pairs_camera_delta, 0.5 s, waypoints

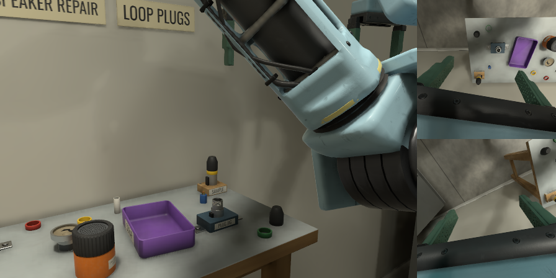R 368 -177 740, 0 98 19, -94 7 -35, 110. L 92 -144 600, 0 98 19, -93 7 -35, 110. Base. Camera 298, 0 -98 -19

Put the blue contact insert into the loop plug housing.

R: position x=+0 y=+0 z=+0 | L: position x=-32 y=+61 z=+50 rotation rx=+0.0 ry=+4.3 rz=+0.8 grip=-55 | base forward=+0 left=+0 turn_left=+0.0
